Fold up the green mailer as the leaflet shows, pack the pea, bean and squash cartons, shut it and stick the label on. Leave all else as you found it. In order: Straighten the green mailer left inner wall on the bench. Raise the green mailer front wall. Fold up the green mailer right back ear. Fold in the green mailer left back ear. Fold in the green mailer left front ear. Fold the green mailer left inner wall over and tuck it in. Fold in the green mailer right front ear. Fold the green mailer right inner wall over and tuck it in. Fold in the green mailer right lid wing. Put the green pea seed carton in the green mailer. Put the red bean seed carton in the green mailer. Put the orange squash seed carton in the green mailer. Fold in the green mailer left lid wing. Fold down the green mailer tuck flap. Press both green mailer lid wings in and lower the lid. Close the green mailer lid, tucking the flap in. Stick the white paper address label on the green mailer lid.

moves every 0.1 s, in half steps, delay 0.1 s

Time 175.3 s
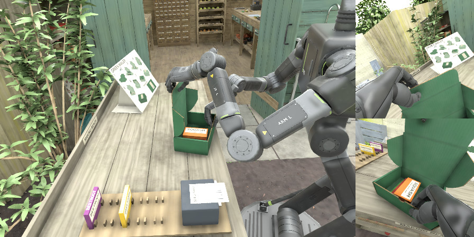C531 R535649486494590457401499511000t516539624i521552625m504550625r487547621l472549609e625626547 L494596476477589539590535474007t515466624i521445626m504443625r487443622l473440609e547611392

Lt500500499m500505500l500505500
Lt501492497i500506498m500501499r500507500l500507500
Lt502477490i499515494m500504497
Lt504464482i498521490m500507495
Lt505462480i496523489r502507497l501503499
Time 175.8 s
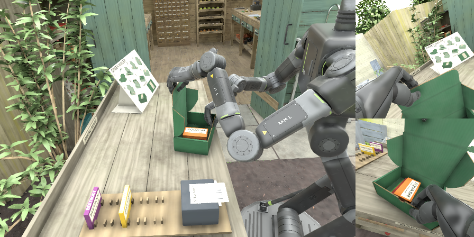C531 R535649486494590457401499511000t516539624i521552625m504550625r487547621l472549609e625626547 L494596476477589539590535474000t515463624i522449626m504448624r487451622l472449610e547611392

Rt499533483i497474486m501492496r501497499 Li496523488r502508496l501503499
Li497524488m501507496l502504498
hold
L498498499500498500500l502503499
hold
hold
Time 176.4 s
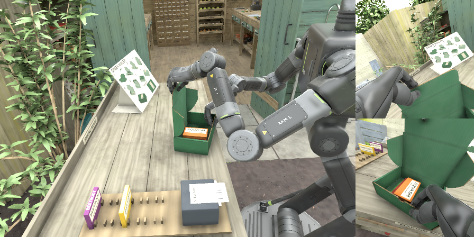C531 R535649486494590457401499511000t516539624i521551626m505550625r488547621l472549609e625626547 L494596476477589539590534473000t515462624i521449626m505450623r487452622l472450610e547611392

L520502492504498512500
L543504486507498522500
L557508481508498530500
L553510483509500533500
L541514487511500534500i497523488m500506497
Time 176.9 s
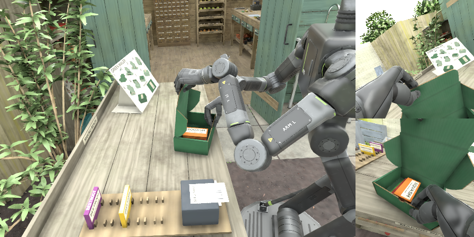C531 R535649486494590457401499511000t516539624i521551626m505550625r488547621l472549609e625626547 L502597474464583542584549476000t515462624i521450626m505450623r487452622l472450610e552616387

L531516490512498535500
L523520491511498537500e558540462
L516524494511498537500e561538464
L508532496511498537500
L501542498511498534500
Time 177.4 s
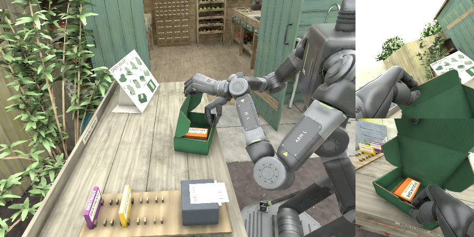C531 R535649486494590458401498511000t516539624i521552626m505550625r488547621l472549609e625626547 L508599472441563549564575481000t516461624i522449626m505450624r487452622l472450610e565626377

L493558500509498533500
L486568503508498527500
L486558503506500516500
L489534502t505463479i497521489r502509496l500502499
Lt506461478i497519490
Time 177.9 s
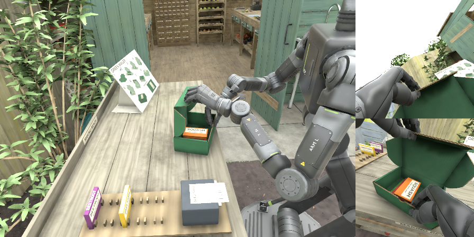C531 R535649486494590458401498511000t516539624i521551626m505550625r488547622l472549609e625626547 L508606472427543553543589486000t515463624i521451625m505449624r487449623l473451609e582635375

hold
hold
L498518499t503479492i498510496m500504498r501505498l500501500
Rt500534483i497475486m500491495r501496498 L504524498t500501500i499500500m500501500r500501500l500501500
L505534496i500499500m500499500r500499500l500499500
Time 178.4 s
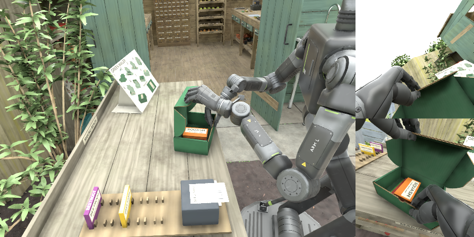C531 R535649486494590458401498511000t516539624i521551626m505550625r488547622l472549609e625626547 L509607472426542553542590487000t515463624i522450625m504448624r487448623l472451609e583635376

L501544498t500501500i500499500m500499500r500499500l500498500e524506497
L497552501t501499499i500498499m500499499r501499499e524508500
L492556502t501499499i500498499m500500498r501501499l500497500
Rm501492496r500497498 L488558504t501503498i500486500m500495498r501495498l500488500
L487552501500500493500t501507499i500483501m500489499r501493495l499482500
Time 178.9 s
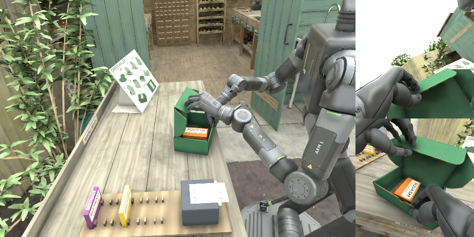C531 R535649486494590458401498511000t516539624i521551625m504550625r488547621l472549609e625626547 L510615472427543553543589487010t514470625i522447625m504443624r486434626l472447610e589637375

L504522488499502484500t501511499i500483500m500485501r501490494l500484500
L520494470498506474500t500507500r501494495
L527480446497510466500m500496501r501496498l501493500
L518482428495512465500r500500501
L498490411492510470500i499500500r499502502e452418382
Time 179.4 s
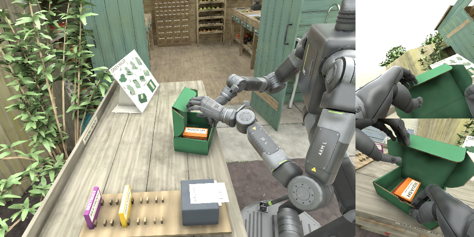C531 R535649486494590457401498511000t516539624i521551625m505550625r487547621l472549609e625626547 L514617464438556555557580483038t515479624i522428625m504426625r488424619l473427610e588634366

L478494405491504474500m499502500r499503502e459408387
Rt501534482m500491495r501497499 L463492406486498481500
L454490415485494487500
L445488435484492491500
L435488460486494493500
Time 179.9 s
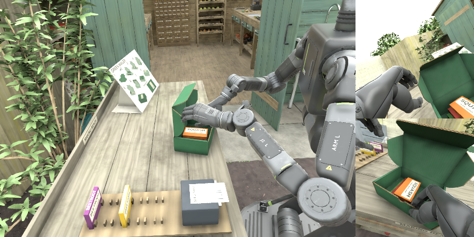C531 R535649486494590458401499511000t516539624i521551625m506549625r488547621l472549609e625626547 L507616442449571549570567475037t515479624i521428625m504428625r487427622l473425610e578612341

L419490498488500489500
L410496528492504487500
L425496553495508489500
L452498559499510494500
L478498543
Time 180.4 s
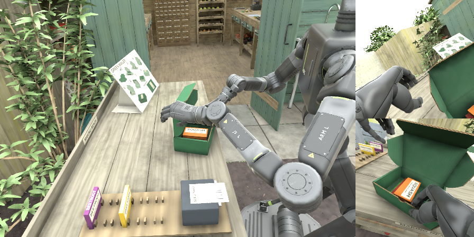C531 R535649486494590458401499511000t516539624i521551625m506549625r488547621l472549609e625626547 L489615445457579544575559469037t515479624i521428625m503428625r487427622l473425610e564604345

L492500519
hold
L502500501
hold
Rm499490494
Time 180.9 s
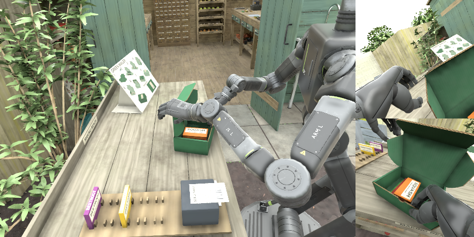C531 R535649486494590458401499511000t516539624i521551625m506549625r488547621l472549609e625626547 L488615449458578545574559467037t515479624i521428625m503428625r487427622l473425610e560605349

hold
hold
L501502503
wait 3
R504508498t500527488i498481491m499492496r500498499 L500498500
R504500498t500509497i499493498m499498499r500499500
R504496498t500499500i500501500m501500500r500501500l500501500
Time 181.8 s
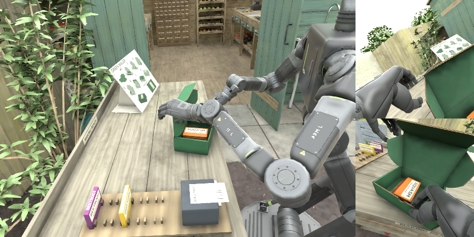C531 R535649486494590458401499511000t516539624i521551625m506549625r488547621l472549609e625626547 L488615449458578545574559468037t515479624i521428625m503428625r487427622l473425610e560606349

R504490498t500499500m501501500r500501500l500502500 L500498500
R503462499t500499499i500501499m501502499r500502499l500503500
R504434505501500503500t500499499i500502499m500502499r500503500l500503500
R513422531503502509500t500496500i500507500m500507500r500508500l500506500
R525428559506504519500t500490500i500513500m500513501r500513501l499513500
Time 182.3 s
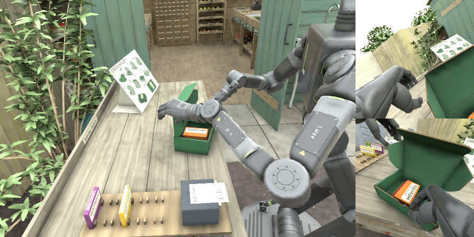C531 R535643486495591458401499511002t516536624i521553625m506552624r488549621l472552609e623625548 L487615449458578545574559468037t515479624i521428625m503428625r487427622l473425610e560606349

R532440578510508528500t499486500i500516500m499514500r500517501l499517501
R534450582511508534500i500512500m498514500r500512500l500516501
R528454573512508535500i500507500r500510500l501511500
R517454560515508535500t500498500r500506500
R501456552516508533500
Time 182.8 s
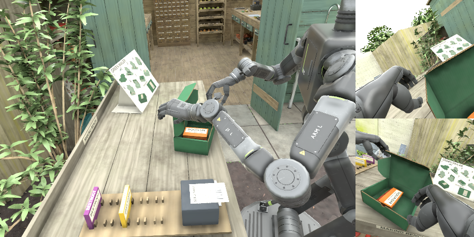C531 R541628503471590467404475515035t515522624i521571625m505571625r487569622l472572610e638618560 L488615449458578545574559467037t515479624i521428625m503428625r487427622l473425610e560606349

R488460550518510534500r500502500e538488512
R476464549518510534500e528498502
R466468549516510533500e517508493
R448474551514510532500e496516485
R429482546512508525500e471516485
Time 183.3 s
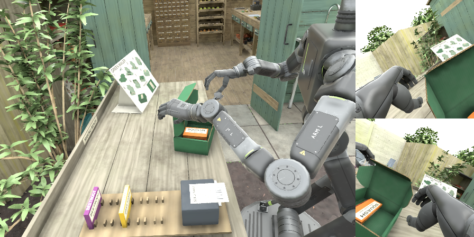C531 R536618517444581483417446517036t515521624i521572625m504572625r487573622l473575609e647616562 L488615449458578545574559468037t515479624i521428625m503428625r487427622l473425610e560606349

R410488535506502509500e432502497
R400494521500496493500e405484507
R407496497498490489500e404482502
R424498477499490494500e422490490
R457498475e452498489
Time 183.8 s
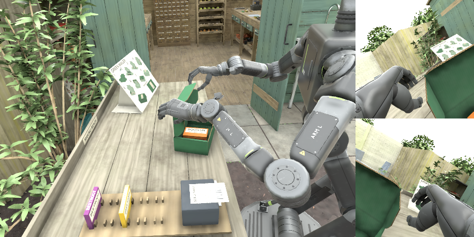C531 R514615524439578486421441514036t515521624i521572625m504572625r487573622l473575609e631616561 L487615449458578545574559468037t515479624i521428625m503428625r487427622l473425610e560606349

R486498488500496500500e482500495
Re498502499
hold
hold
hold
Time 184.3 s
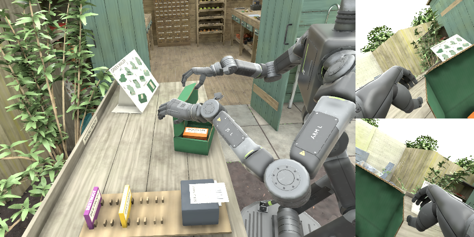C531 R508615521440578484420441511036t515521624i521572625m504572625r487573622l473575609e624615560 L488615449458578545574559468037t515479624i521428625m503428625r487427622l473425610e560606349

R501498498
R502498497
hold
hold
hold
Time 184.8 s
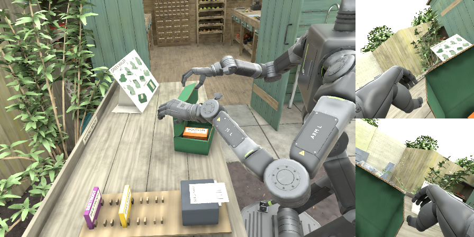C531 R508615521440578484420441511036t515521624i521572625m504572625r487573622l473575609e624616560 L487615449458578545574559468037t515479624i521428625m503428625r487427622l473425610e560606349

R506498477500502500500 L517498517e497502508
R509498455 L532498534499502502500
R506498441501500503500 L536498547501502503500
R505500443500500507500 L534502545503502507500
R519506455503500517500 L541508526507500515500
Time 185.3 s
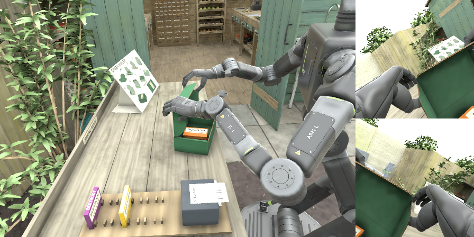C531 R509615513439578484421440512037t514521624i521572625m504572625r487573622l473575609e623619555 L492615456457578546573560467037t514479624i521428625m503428625r487427622l473425610e560608353

R540514470503500527500 L551514504512500525500r500502500l500501500
R554522479504500532500t502503500i500499500r500499500 L557520491514500529500t502495500i500502500m501502500r500506500l500505500
R556526483504500532500t502507500i500497500m500499500r500500499 L558526486514500529500t502491499i500504499m501503499
R552532485504500529500t502509499i500495500m500498500r500495500l500495500e591546434 L552532487512500528500
R548538487503500524500t502506499i500496499e587540426 L548538487510500524500t502495500i500504500m500502500r500502500l500503500e610556510
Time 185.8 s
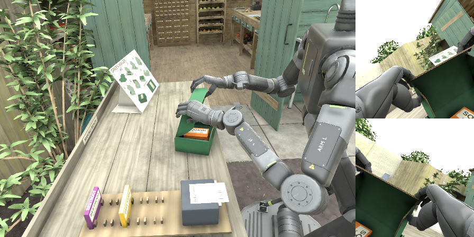C531 R519619506423562487436424509033t514524624i521573625m504572625r487572621l473575609e637631544 L504619456442562552559577474031t513475624i521428625m504430625r487432622l473430610e576622354

R543542486501500516500i500495499m500498500r500494500l500494500e575530433 L543542486t502499500r500502500e595540507
R541544490t502501500i500496500 L541544487i500503500l500502499
R537546492t502499500i500498500 L535546488i500503500m500502500r500503500l500503499
R535548495501500498500r500499500l500499500 L531546487t501501501m500501500
R532544496498500492500t502499501r500499500l500499500 L529544486497500493500t501501501
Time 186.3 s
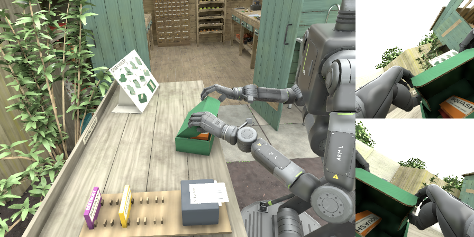C531 R529629503418555487444418509028t514527623i521570625m504569625r487566621l473568609e655637529 L514630452437556554552582476028t514473623i521429625m504432625r487436622l473434609e598631356

R528536498497500486500r500499500 L528536488495500487500t502501501
R518520498498500489500t501499501l500499500 L518522491t502501500i500502500
R506508499499500494500 L505510496496500495500
Rm500499500r500499500l500499500
hold
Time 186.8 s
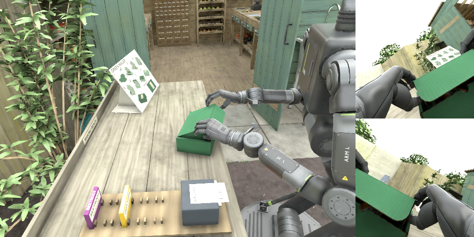C531 R534636503422561487438422509030t514525624i521570625m504569625r488565621l473567609e662636528 L519636450441561553557578474030t514475624i521428626m504432625r487437622l473435609e605631353

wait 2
Lt501500500
R494500501
hold
Ri500499500l500499500
hold
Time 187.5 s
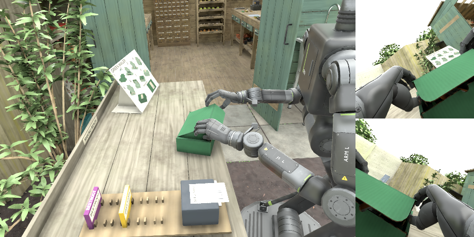C531 R534636503422561487438422509030t514524625i521569625m504568625r488564621l473566609e661636528 L519636450441561553557578474030t514476624i521428626m504432625r487437622l473435609e604631353

hold
R498492513499500494500i499500500m500501500r500501500l500501500 L491490492499500494500t501502500i500500499m500498500r500497500l499498501
R498484528497500486500t501497500i500504501m500504501r500507501l499507501 L483482479496500488500t501509501i500493500m500490501r500488501l499489502
R497478547497500476500t501492500i500507500m500508501r500511500l500513500 L473478462490500476500t501517501i500485500m500482501r500482501l499480501
R495474557496500468500t501491500i500507500m500509500r500511500l500513500 L466480455486502468500t501518500i500484500m500482500r500479500l500480499
R485448557492494465500r500509500 L456490458482504466500r500485499l501488498
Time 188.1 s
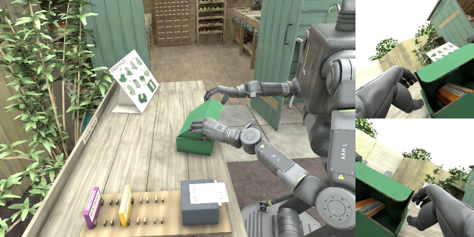C531 R534633509429569486430430510040t514519625i521575626m504574626r488572622l473575610e658632540 L516633445448569550565570471055t515488625i521417626m504419626r487422623l472418611e595624345

R474420552489488470500r500505500 L449500468482506466500t500505499
R473406540488484472500i500501500 L445506474482508466500l500497499
R479410524486484468500 L443506480482510466500l500499500
R485416504485486465500 L443506487483516469500l500499500
R485422490485488465500 L445506496485520473500l500499500
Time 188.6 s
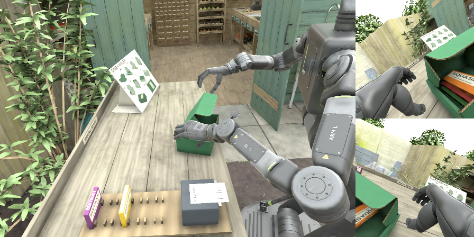C531 R530614519452583472412452508048t515515625i521578626m504579625r487579622l473580609e641606570 L504634438474588540579543456070t515495624i521411626m504411626r487411622l472409609e571601336

R485430475484488467500 L448506505484524477500
R483438469484488467500 L450506509483528483500
R484458460484488467500 L456504511484532489500
R482472451484488467500 L459504510484534491500e448464540
R478488434484488467500 L464504509485534497500
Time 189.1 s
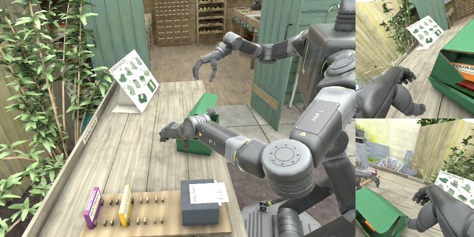C531 R526601511481588457402481503049t515515625i521578626m504579625r487579622l473580609e621594573 L492637438497596529572522434070t515495624i521411626m504411626r487411622l472409608e554587342

R473494416484490467500 L466502511487536501500
R472502403487492469500 L471506514491536503500
R471506395488492475500 L471502517493538507500
R472510393491494482500e419500437 L477502530494538508500
R476512401493496485500 L480500542498538511500
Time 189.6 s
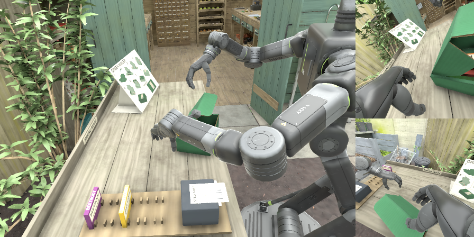C531 R520601488508584446400507495049t515515625i521578626m504579625r487579622l473580609e598594561 L483639441504598520547516413070t515495624i521411626m504411626r487411622l472409608e545586354

R487506435496498492500 L488500560499538512500
R497502476 L492498568498536513500
R503498499 L499500575499536512500
L505504577502538511500e478506582
L514512578506538509500
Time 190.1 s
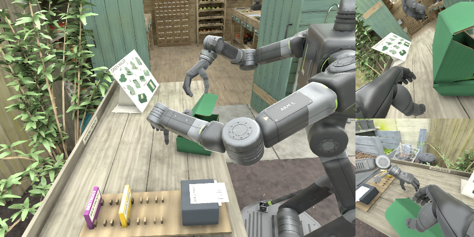C531 R517602477513582444401512494049t515515625i521578626m504579625r487579622l473580609e589594553 L480640457501598518515518403070t515495624i521411626m504411626r487411622l472409608e538589371

L521520575507536507500
L530532579508534506500
L534536577511532505500
L527526553508522503500
hold
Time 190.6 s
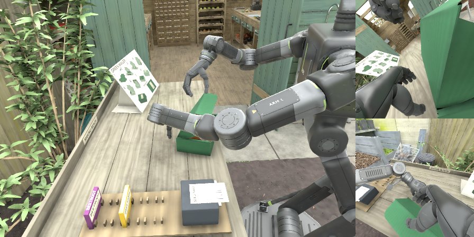C531 R517602477513582444401512494049t515515625i521578626m504579625r487579622l473580609e589594553 L486647477503597525484525404070t515495624i521411626m504411626r487411622l472409608e537594392

hold
L502496497
hold
hold
hold
R504498501 L503496499
